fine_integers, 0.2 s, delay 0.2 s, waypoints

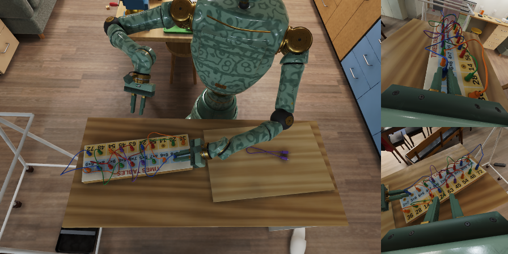R 494 -282 1077, 70 6 -71, 9 -100 1, 25. L 583 -76 953, 30 -82 -48, -94 -33 -1, 13. Base. Camera 877 44 1849, -45 -11 -89, -32 95 4
49381,-28233,107651,-28763,-1346,-11828,2458,58265,-7607,95310,18729,-13324,11145,1255,0,0,0

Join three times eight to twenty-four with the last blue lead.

49386,-28285,107562,-28765,-1347,-11830,2459,58231,-7611,94181,18835,-13292,11013,0,21,-10,7
